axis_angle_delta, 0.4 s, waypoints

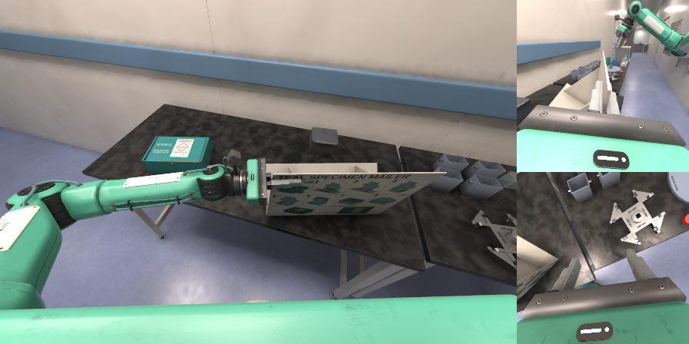R 327 -664 301, 35 -21 -91, -56 -83 -3, 80. L 430 -105 273, -2 -100 6, -98 1 -17, 3. Base. Head -1 49. Camera 131 -4 649, 66 -2 -75, -3 -100 0

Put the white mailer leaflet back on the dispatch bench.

right position: 0.0 0.0 0.0
left position: 11.4 0.5 -0.6; rotation: 0.05 0.99 -0.14 25.5; gripper: 0.0
base: 0.0 0.0 0.0
